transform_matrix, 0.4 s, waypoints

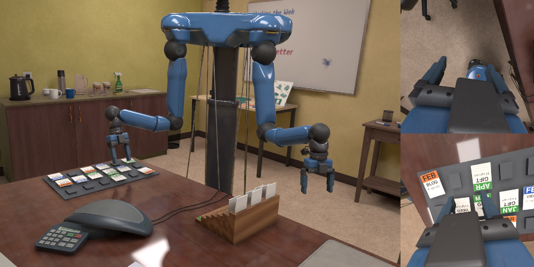R 334 -384 79, 18 29 -94, 85 -53 0, 61. L 384 490 88, 8 7 -99, 38 -93 -4, 94. Base. Camera 1621 357 598, -93 -26 -25, -28 96 3
right matrix: 0.495 0.849 0.183 0.334 0.798 -0.528 0.290 -0.384 0.343 0.003 -0.939 0.079; gripper: 0.061
left matrix: 0.923 0.377 0.076 0.384 0.372 -0.925 0.070 0.490 0.096 -0.037 -0.995 0.088; gripper: 0.094
base: 0.000 0.000 0.000

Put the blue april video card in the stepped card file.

right matrix: 0.511 0.853 0.108 0.300 0.834 -0.523 0.177 -0.511 0.207 0.000 -0.978 0.056
left matrix: 0.923 0.377 0.075 0.384 0.372 -0.925 0.071 0.490 0.096 -0.037 -0.995 0.088
